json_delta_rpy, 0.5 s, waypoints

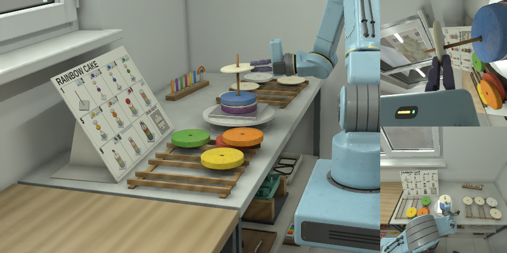R 407 -344 186, 99 12 -9, -9 0 -100, 7. Base. Camera -21 1301 570, 35 -88 -31, -94 -35 -5

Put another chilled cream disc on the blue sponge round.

{"arm": {"position": {"x": -0.5, "y": -0.4, "z": -60.1}, "rotation": {"roll": 0.0, "pitch": 2.2, "yaw": -0.3}, "grip": 0.11}, "base": {"forward": 0.0, "left": 0.3, "turn_left": 0.0}}
